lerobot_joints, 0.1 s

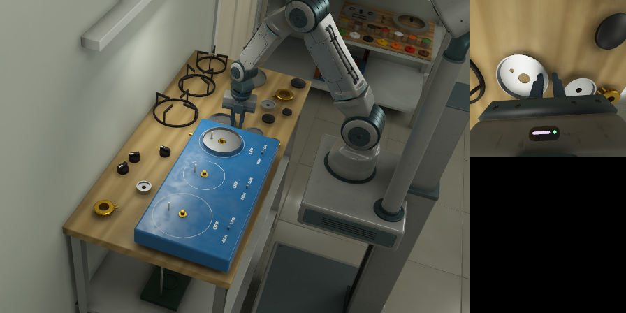R joints 5 33 -14 122 17 27 49, 464 -123 17, 0 0 -100, -99 -16 0, 17. Torso joints 538. Base. Camera 142 1412 1246, 15 -74 -66, -95 -29 11
{"j1.pos": 5.0, "j2.pos": 33.3, "j3.pos": -14.1, "j4.pos": 121.6, "j5.pos": 17.0, "j6.pos": 27.2, "j7.pos": 48.6, "grip.pos": 16, "t1.pos": 537.7, "forward.pos": 0.0, "left.pos": 0.0, "turn_left.pos": 0.0}

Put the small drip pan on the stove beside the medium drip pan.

{"j1.pos": 5.0, "j2.pos": 33.3, "j3.pos": -14.1, "j4.pos": 121.6, "j5.pos": 17.0, "j6.pos": 27.2, "j7.pos": 48.6, "grip.pos": 0, "t1.pos": 537.7, "forward.pos": 0.0, "left.pos": 0.0, "turn_left.pos": 0.0}
